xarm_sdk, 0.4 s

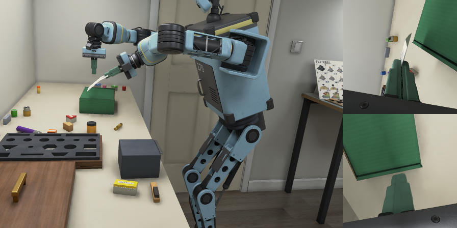R 630 -182 159, 0 0 -100, 100 -7 0, 0. L 573 41 184, 87 -4 -50, -50 3 -87, 0. Base. Camera 630 1442 434, -24 -93 -28, -97 23 9
right.set_servo_cartesian([630.2, -182.0, 158.6, -179.9, -0.1, 86.1])
right.set_gripper_position(0)
left.set_servo_cartesian([572.8, 40.7, 183.7, -120.0, 0.2, -92.9])
left.set_gripper_position(1)
base.move(0.0, 0.0, 0.0)

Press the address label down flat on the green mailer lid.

right.set_servo_cartesian([630.2, -182.1, 158.2, -179.9, -0.1, 86.1])
left.set_servo_cartesian([575.8, -62.2, 187.9, -120.0, 0.2, -93.6])
left.set_gripper_position(0)
base.move(0.1, 0.0, 0.0)
